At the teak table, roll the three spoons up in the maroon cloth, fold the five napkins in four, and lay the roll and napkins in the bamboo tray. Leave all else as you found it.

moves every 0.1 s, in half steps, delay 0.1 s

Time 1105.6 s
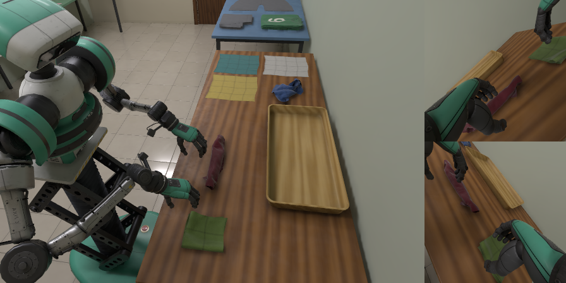C542 R466700399503600499596498528054t515512625i521581625m504581625r487582622l473584609e383664331 L473701460519598494408520533057t515489624i521418625m504417625r487417622l473415609e383679530

R466508495503530485500l500501500e454508499 L473504487499492498500
R470508498503528485500t500498500m500502500l500501500e461508502 L476504488499494498500i500499500r500499500
R475506500502524487500 L481502490500494500500
R477506499502520490500t500498500i500502500r500501500l500501500 L485502492500496500500t500501500m500499500l500499500
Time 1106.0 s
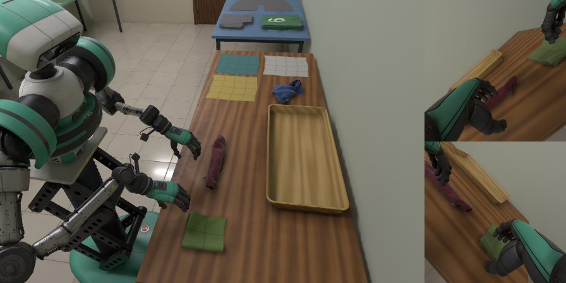C542 R460701398514599500599486507056t515511625i521583625m504583625r487584622l472586609e374666331 L468702457520598494406521527058t515490624i521417625m504417625r487416622l473414609e377680527

R484504499501514493500 L490502494500496500500
R489504501500508496500 L493502495
R496502500499504498500 L496500497
hold
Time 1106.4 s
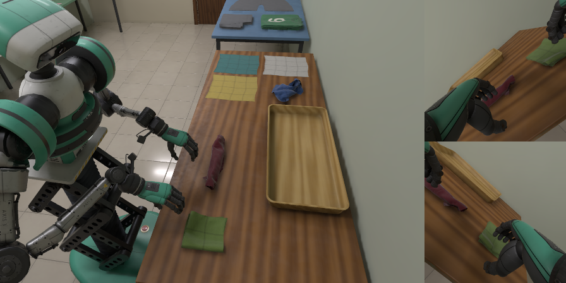C542 R457702398520598500598480496059t515510625i521584625m504584625r487584622l472587609e369667332 L465703456520598495405521525060t515490624i521416625m504416625r487416622l473413609e375681525

hold
hold
B500501500
B500504500
B500508500
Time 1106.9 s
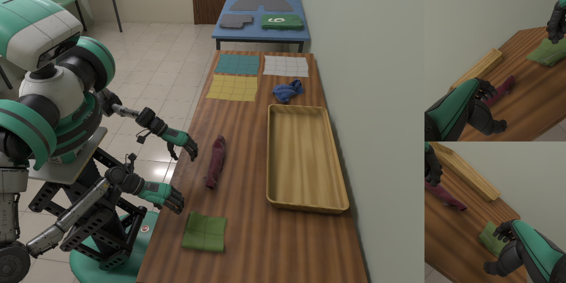C542 R457702398520598499598480496059t515509625i521585625m504584625r487584622l472587609e369668333 L465703456520598495405521525060t515490624i521416625m504416625r487416622l473413609e375681525

B500512500
B500517500
B499521500
B499525500
